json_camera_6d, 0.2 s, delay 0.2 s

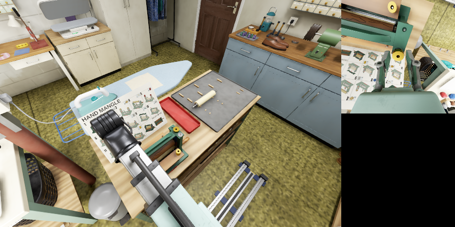R -181 178 580, 0 64 77, -55 64 -53, 40. Base. Head 50 50. Camera 778, 0 -64 -77
{"arm": {"position": [-0.181, 0.178, 0.580], "rotation": [0.836, 0.420, -0.353, -0.549, 0.645, -0.532], "gripper": 0.040}, "base": [0.000, 0.000, 0.000], "head": [0.874, 0.874]}

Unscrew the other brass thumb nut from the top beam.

{"arm": {"position": [-0.181, 0.178, 0.580], "rotation": [0.918, -0.305, 0.252, 0.396, 0.703, -0.591], "gripper": 0.019}, "base": [0.000, 0.000, 0.000], "head": [0.874, 0.874]}
